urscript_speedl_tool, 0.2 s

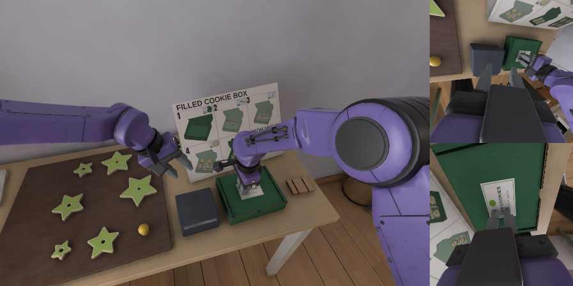R 96 603 385, 0 100 0, 30 0 -96, 16. L -94 462 358, 43 89 14, 85 -45 26, 40. Base. Head 5 45. Camera 668, 0 71 71, 100 0 0

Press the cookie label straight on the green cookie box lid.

speedl(in_tool([0.004, 0.000, 0.020, 0.00, 0.00, 0.00]), a=5) # right
rq_move(213) # right
speedl(in_tool([0.000, 0.000, 0.000, 0.00, 0.00, 0.00]), a=5) # left
rq_move(148) # left
set_base([0.000, 0.000, 0.00])
set_head([0.00, 0.00])
